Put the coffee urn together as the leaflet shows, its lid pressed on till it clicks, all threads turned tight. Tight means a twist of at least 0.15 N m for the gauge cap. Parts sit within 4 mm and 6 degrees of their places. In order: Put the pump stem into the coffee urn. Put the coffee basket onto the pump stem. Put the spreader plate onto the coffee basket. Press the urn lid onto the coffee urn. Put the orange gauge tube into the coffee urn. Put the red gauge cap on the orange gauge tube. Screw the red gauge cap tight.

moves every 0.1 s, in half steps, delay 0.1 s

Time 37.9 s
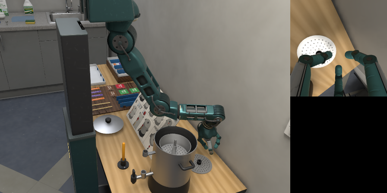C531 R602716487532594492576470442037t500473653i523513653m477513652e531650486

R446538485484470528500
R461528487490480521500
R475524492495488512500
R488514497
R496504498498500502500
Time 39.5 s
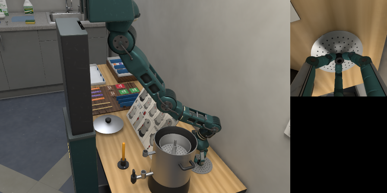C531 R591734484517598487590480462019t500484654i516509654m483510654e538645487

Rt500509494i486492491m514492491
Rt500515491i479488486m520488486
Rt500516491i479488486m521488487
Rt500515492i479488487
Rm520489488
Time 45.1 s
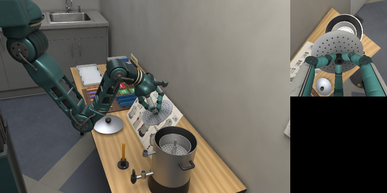C531 R522637458543590502425537445017t500484652i515509652m484509652e454649452

Ri478489487m521490488
Ri478489487m521490488
Ri478489487m521490488
Ri478489487m521490488
R498498500i478489487m521490488
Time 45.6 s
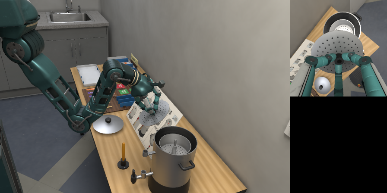C531 R521638458542591502425536445017t500484652i515509652m484509652e450649450

Ri478489487m521490488
Rt500514494i478489487m521490488
Ri478489487m521490488
Rt500514493i478490486m521490487
Ri478490487m521490488
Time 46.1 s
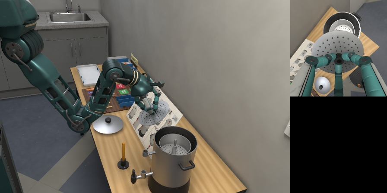C531 R520637457542591502425536445017t500484652i515509652m485509652e450649450

R502500500i478490487m521490488
R516502496i478490487m521490488
R536508489500502498500i478490487m521490488
R564522482500506496500i478490487m521490488
R583538478500508498500i478490487m521490488
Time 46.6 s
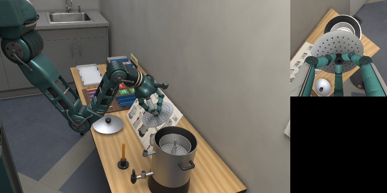C531 R526639456543590501424537446017t500484652i515509652m485509652e451648450

R591554476498508504500i478490487m521490488
R587562476498506512500i478490487m521490488
R568560482499504524500i478490487m521490488
R546552489499504536500i478490487m521490488
R528538497497504546500i478490487m521490488
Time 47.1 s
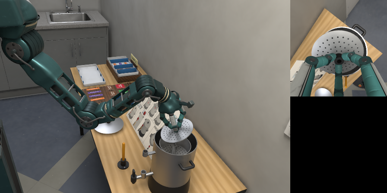C531 R546654450530595498417525450017t500484652i515509652m485509652e459642449

R518524500497504552500i478490487m521490488
R510514502497504550500i478490487m521490488
R504510502497502544500i478490487m521490488
R500514502499502532500i478490487m521490488
R500514502498502518500i478490487m521490488
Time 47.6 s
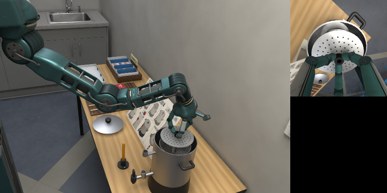C531 R549660450486599495413486452017t500484652i515509652m485509652e477622449

R498510500498500508500i478490487m521490488
Ri478490487m521490488
Ri478490487m521490488
R500500500i478490487m521490488
R500502500502500498500i478490487m521490488
R500510500504500492500i478490487m521490488
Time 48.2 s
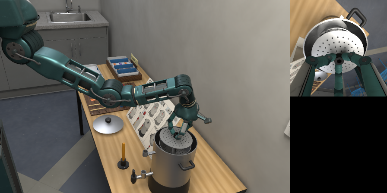C531 R548661450480598495414480453017t500484652i515509652m485509652e480616449

R498518498506500486500i478490487m521490488
R496520498504500488500i478490487m521490488
R498520500i478490487m521490488
R500520500i478490487m521490488
R500522502i478490487m521490488
